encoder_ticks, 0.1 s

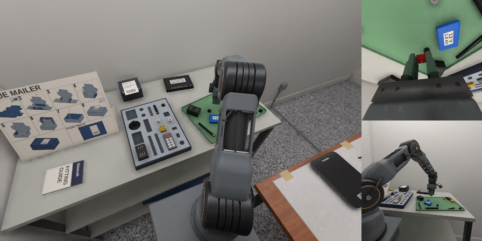R joints 30 41 82 0 57 92, 527 -264 85, 1 0 -100, -85 52 -1, 21. Torso joints 469. Base. Head -21 50. Camera 11 138 672, 60 -23 -77, -36 -93 0
2384,2515,2977,2052,2695,3093,21,469,0,0,2048,1806,2620

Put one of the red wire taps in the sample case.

2340,2439,3101,2051,2653,3063,0,469,0,0,2048,1806,2620
